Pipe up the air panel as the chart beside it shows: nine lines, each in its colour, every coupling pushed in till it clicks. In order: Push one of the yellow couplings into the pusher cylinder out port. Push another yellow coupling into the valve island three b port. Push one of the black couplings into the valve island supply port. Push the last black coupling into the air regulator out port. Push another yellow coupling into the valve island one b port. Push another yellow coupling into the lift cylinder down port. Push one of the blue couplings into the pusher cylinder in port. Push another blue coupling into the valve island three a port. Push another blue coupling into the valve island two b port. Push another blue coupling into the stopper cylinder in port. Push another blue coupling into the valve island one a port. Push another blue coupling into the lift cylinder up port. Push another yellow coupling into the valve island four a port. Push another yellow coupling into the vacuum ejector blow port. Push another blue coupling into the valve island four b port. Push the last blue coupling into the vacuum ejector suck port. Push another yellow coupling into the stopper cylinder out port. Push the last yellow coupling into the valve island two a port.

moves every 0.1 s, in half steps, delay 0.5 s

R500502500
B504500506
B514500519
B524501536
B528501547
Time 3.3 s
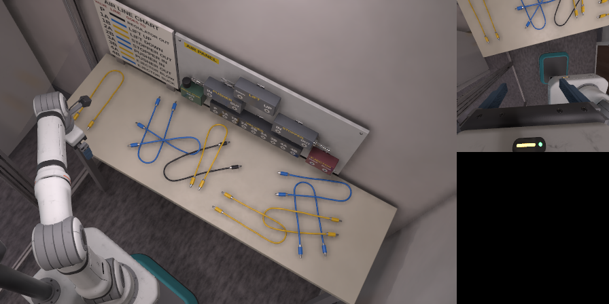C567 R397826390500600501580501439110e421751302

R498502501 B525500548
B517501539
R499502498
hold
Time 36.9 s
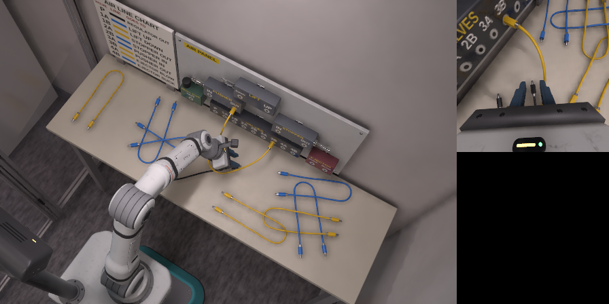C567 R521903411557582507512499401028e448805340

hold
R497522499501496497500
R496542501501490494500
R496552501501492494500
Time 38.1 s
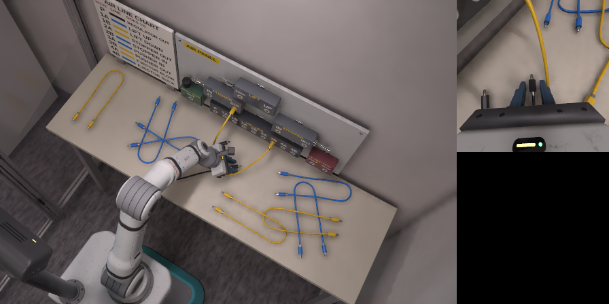C567 R520916411559580510518500402028e451807345

R500502500500500500472
hold
hold
hold
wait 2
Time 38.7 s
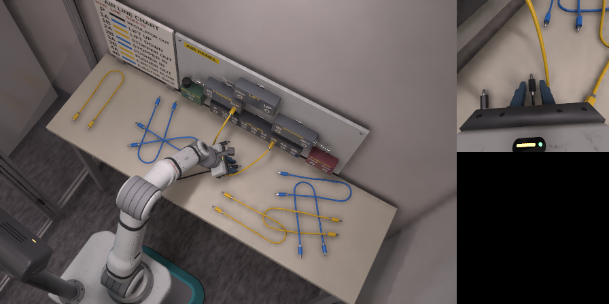C567 R520916411559580510518500402028e451807345

R500492500
R500474500
R497446499
R494420499501498497500
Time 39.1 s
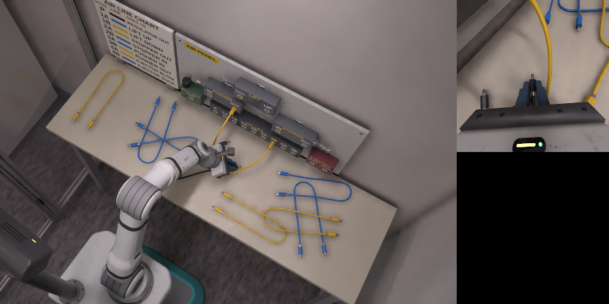C567 R520916411559580511518500402014e451807345

R486400497503496493500
R478390496503496491500
R472384495502494489500
R471384496501494487500
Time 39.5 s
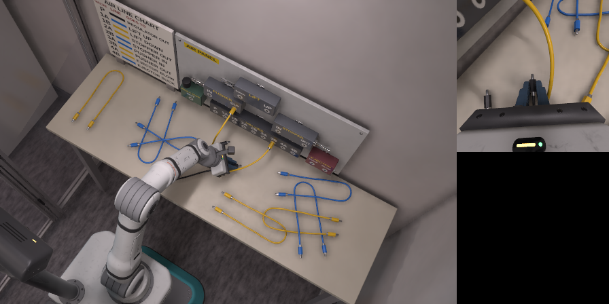C567 R520912411559580510518500402014e450807344

R469384494503494486500
R469386494504492488500
R469386494504492488500
R469384494504494488500
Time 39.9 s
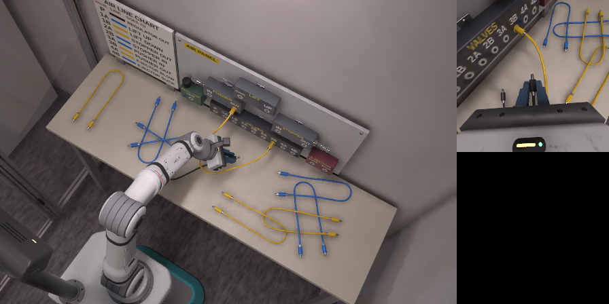C567 R516889410563577514521501402014e442801332

R469386494504494488500
R469386494504492488500
R469384494504492488500
R468384496504494488500
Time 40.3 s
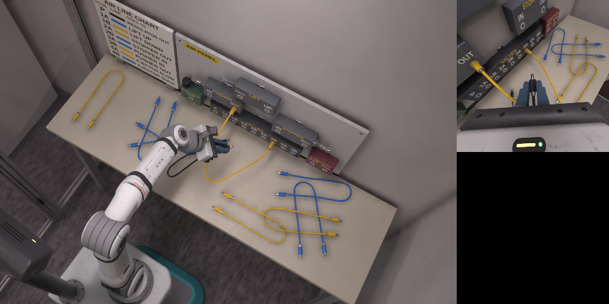C567 R509864409569570519526500404014e434798318

R468384496504494488500
R469384494505494487500
R469386494505492487500
R469386494506492488500
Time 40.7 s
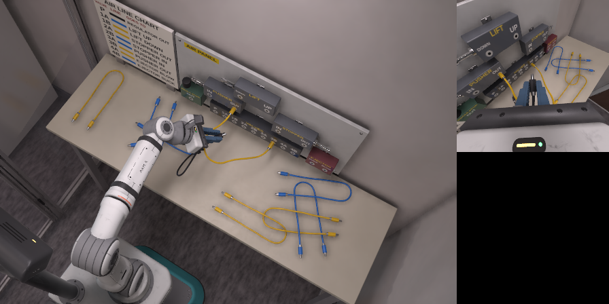C567 R502838407574562525532500405014e429798307

R471386496505492489500
R469386497504494488500
R464388501505492487500
R455392509508488487500
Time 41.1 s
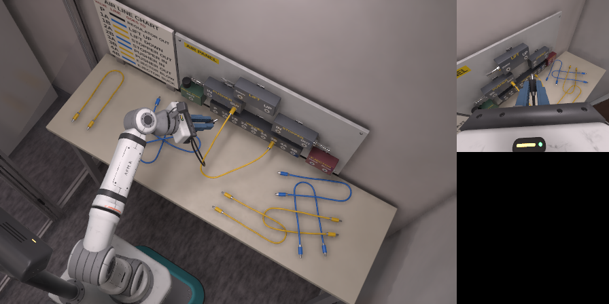C567 R495813406578554530536500407014e427798301

R446404520506486488500
R437426536505484489500
R440454544506482491500
R453478537504486495500
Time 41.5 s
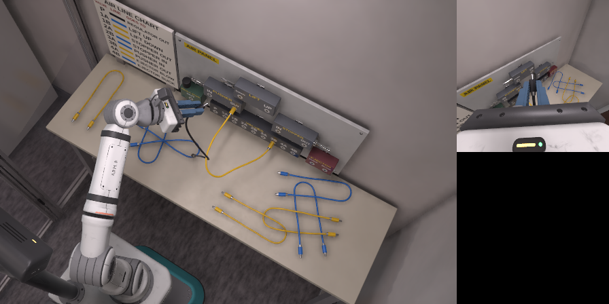C567 R488787405581546536541500409014e428798300

R470492523502490496500
hold
R498502501
R502502499501500502500
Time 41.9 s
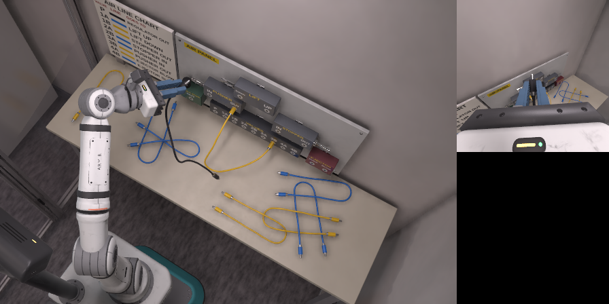C567 R476768411580538547551500414014e429798305

hold
hold
hold
R483502514500496500500
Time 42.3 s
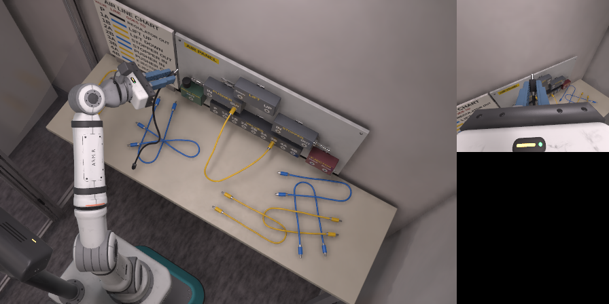C567 R471766415577535552556500417014e429798307

R464506532501490497500
R443514554501484497500
R430524571503478498500
R419530583503474498500
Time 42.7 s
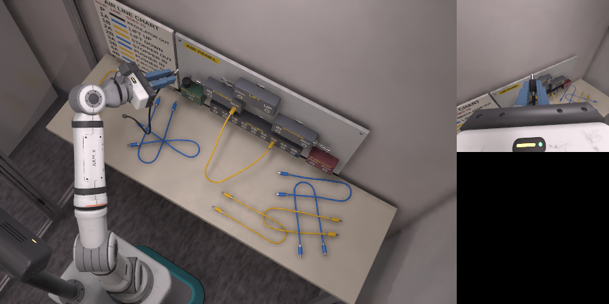C567 R471766415577536553556500417014e429798307

R414534586503474498500
R411536589502472499500
R412536590502472499500
R412534588503472498500
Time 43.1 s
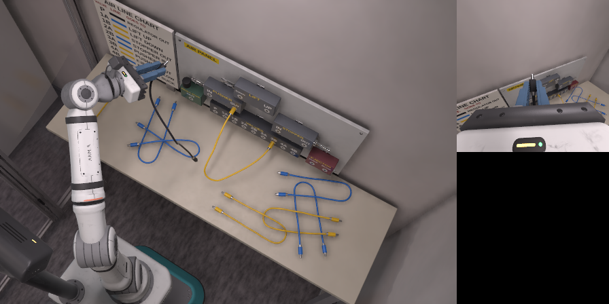C567 R462768423573534559563500422014e429798310

R414534586503474498500
R424532577502476499500
R438532565500478500500
R454528549501482502500
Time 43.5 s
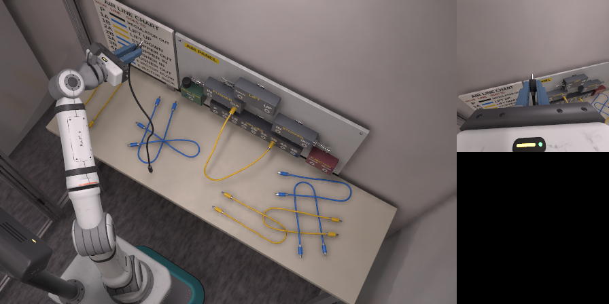C567 R444775442561532573577500436014e427798318

R466528536500486500500
R479530526498490501500
R486530519497490502500
R494530512495492503500
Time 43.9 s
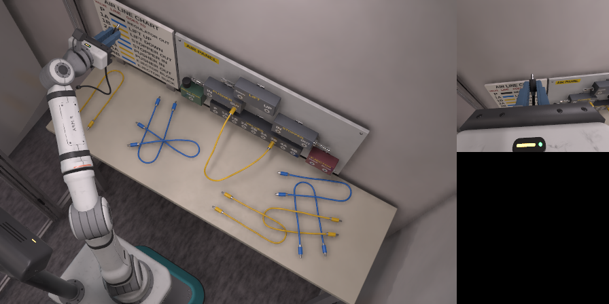C567 R426782460547531583587500451014e423800328

R500530507494494502500
R507534503492496503500
R514540495491496504500
R532554483486496505500
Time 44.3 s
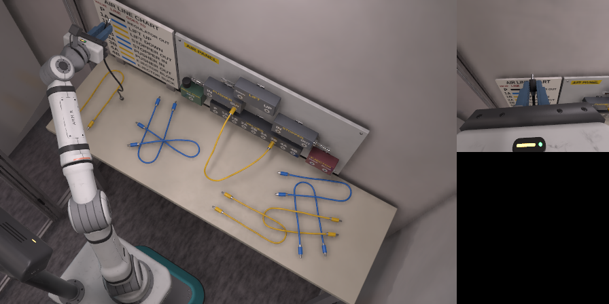C567 R420788468539531587591500459014e421801333

R550568470483498507500
R567578456478502510500
R577582446475504510500
R582584443472504509500
